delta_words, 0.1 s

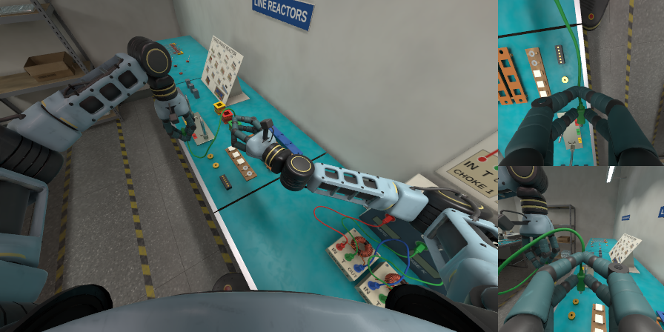R -35 316 387, -67 -3 74, 74 -2 67, 0, tips 19 -2 131, 19 7 132, -19 11 130, -19 -11 130. L -210 367 406, 3 100 -1, -92 2 -39, 0, tips 18 2 130, 19 -7 132, -19 -11 130, -19 11 130. Base. Head 0 53. Camera 629, 0 80 60, 100 0 0

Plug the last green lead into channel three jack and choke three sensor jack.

R left 4 up 5 near 2 cw 1t500537467i500451443m500453451r500547451 L left 2 up 1 away 1 cw 1 tipleft 1t500464467i500549445m500547451r500452451 B500500500 E500500
